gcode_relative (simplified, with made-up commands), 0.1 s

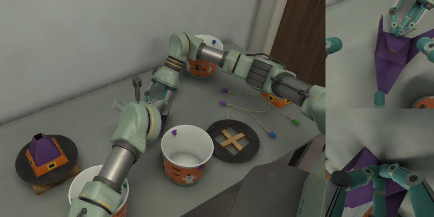R 576 -329 820, 10 66 -74, -91 -24 -33, 0, tips 0 -9 147, 6 2 147, -6 3 147. L 548 -187 938, 40 -62 -67, -54 -75 37, 111, tips 0 63 147, 55 -32 146, -55 -32 146. Base. Camera 218 332 1594, 31 -63 -72, -89 -46 2

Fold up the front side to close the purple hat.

T1 G91 G1 X0.2 Y-0.9 Z0.1
T1 M100 (index) 1.1 0.0 0.0
T2 G91 G1 X2.4 Y-12.4 Z4.0 A-0.1 B0.1 C-1.7 S108.7
